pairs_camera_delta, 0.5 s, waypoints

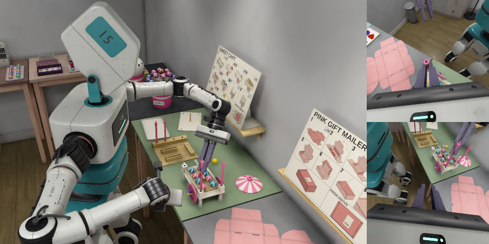R -56 275 1171, 9 32 94, 99 8 -12, 20. L 75 186 1334, -30 95 -6, -88 -25 40, 8. Base. Camera 1054, 1 -85 -52

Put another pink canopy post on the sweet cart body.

R: position x=+0 y=+0 z=+0 | L: position x=-1 y=+22 z=+12 rotation rx=+0.0 ry=-0.1 rz=+0.0 grip=-8 | base forward=+0 left=+0 turn_left=+0.0
